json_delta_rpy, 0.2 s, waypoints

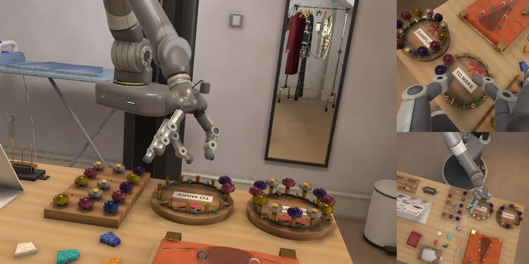R 359 467 133, 25 52 -82, 91 -41 2, 39, tips 0 -33 176, 30 124 157, 0 30 178, -30 123 158. Camera 1175 916 453, -84 -47 -28, -50 86 8

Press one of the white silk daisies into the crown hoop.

{"arm": {"position": {"x": 62.8, "y": -67.4, "z": 0.0}, "rotation": {"roll": -0.7, "pitch": 0.5, "yaw": 1.5}, "thumb": {"thumb_x": 0.0, "thumb_y": -0.3, "thumb_z": -0.1}, "index": {"index_x": 0.0, "index_y": -0.3, "index_z": 0.1}, "middle": {"middle_x": 0.0, "middle_y": 0.1, "middle_z": -0.1}, "ring": {"ring_x": 0.0, "ring_y": 1.6, "ring_z": -1.3}}}
